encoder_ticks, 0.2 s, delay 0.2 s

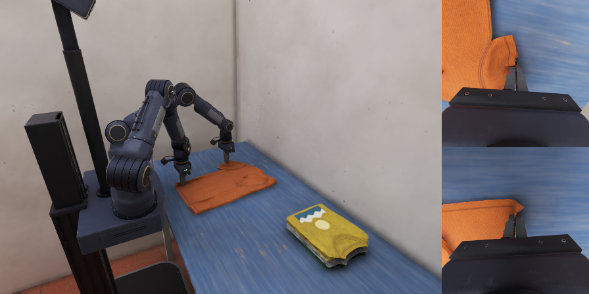R joints -58 71 -12 98 4 28 44, 305 139 20, -4 2 -100, -10 99 3, 3. L joints -11 68 -33 67 12 48 -5, 601 245 29, 1 2 -100, -10 100 2, 2. Torso joints 572. Base. Camera 61 -980 731, 35 84 -42, 92 -40 -4
1389,2853,1916,3166,2090,2365,2545,3,1929,2825,1673,2807,2188,2592,1987,2,572,0,0,2048

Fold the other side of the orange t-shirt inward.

1447,2800,1951,3219,2092,2320,2499,6,1852,2790,1634,2838,2162,2606,2041,0,573,0,0,2048
